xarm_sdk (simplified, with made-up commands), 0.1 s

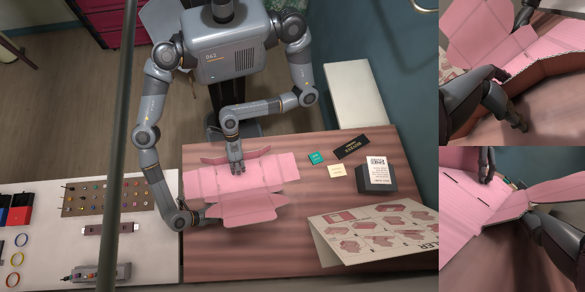R 590 -189 772, 2 28 -96, 7 96 28, 26, tips 56 104 73, 33 140 100, 6 153 101, -22 144 97. L 381 -72 816, 2 0 -100, -100 1 -2, 96, tips 17 13 122, 29 -107 123, 6 -110 124, -18 -107 121. Base. Camera 692 -101 1858, -35 -2 -94, 22 97 -10
right.set_servo_cartesian([590.2, -189.0, 772.4, 163.8, -0.2, 176.1])
right.set_gripper_position(227)
right.move_thumb(56.2, 104.1, 73.5)
right.move_index(32.9, 139.7, 100.5)
right.move_middle(5.6, 152.9, 101.4)
right.move_ring(-21.8, 143.9, 96.6)
left.set_servo_cartesian([381.0, -71.7, 816.0, -178.7, 0.1, -90.6])
left.set_gripper_position(850)
left.move_thumb(16.7, 12.9, 121.8)
left.move_index(29.2, -107.2, 123.0)
left.move_middle(5.6, -110.3, 123.9)
left.move_ring(-18.0, -107.2, 121.2)
base.move(0.0, 0.0, 0.0)

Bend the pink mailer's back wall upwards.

right.set_servo_cartesian([598.0, -176.1, 784.0, 164.8, -0.4, 178.5])
right.set_gripper_position(251)
right.move_thumb(62.0, 101.5, 73.6)
right.move_index(32.9, 142.5, 96.6)
right.move_ring(-21.8, 144.4, 97.1)
left.set_servo_cartesian([379.8, -69.5, 799.4, -182.3, 0.2, -91.0])
left.move_thumb(16.8, 12.8, 121.7)
left.move_index(28.9, -107.0, 123.2)
left.move_middle(5.6, -106.8, 126.9)
left.move_ring(-17.9, -106.4, 121.0)
base.move(-0.2, 0.0, 0.0)
